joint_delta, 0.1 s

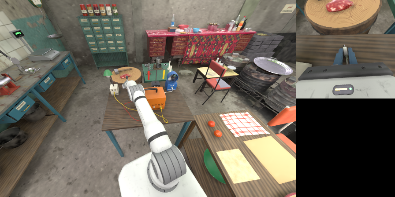R joints 3 79 44 143 -12 44, 952 -70 16, 73 -16 -67, -22 -98 0, 16. Torso joints 523. Base. Camera -2 116 757, 64 -30 -70, -42 -91 0

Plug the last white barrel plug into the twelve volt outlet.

R500500500500500500484 B500500500
